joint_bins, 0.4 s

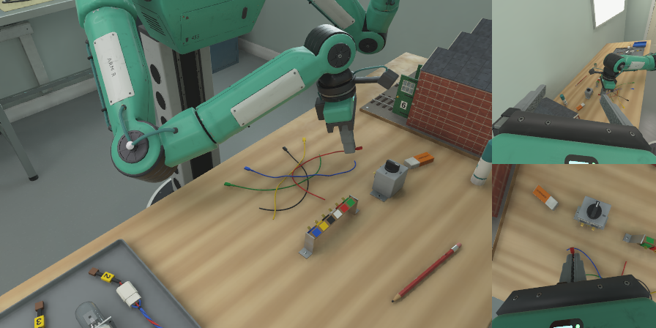R joints 52 17 -56 104 -131 100 30, 575 -5 913, 23 19 -96, 59 -81 -2, 3. L joints 29 37 14 137 -102 84 -23, 492 252 1204, 68 -68 -28, -72 -55 -42, 110. Torso joints 630. Camera 929 -536 1377, -61 46 -64, 62 78 -3

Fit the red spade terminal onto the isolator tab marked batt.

151 121 109 96 158 132 178 1 128 128 128 128 128 128 128 255 128
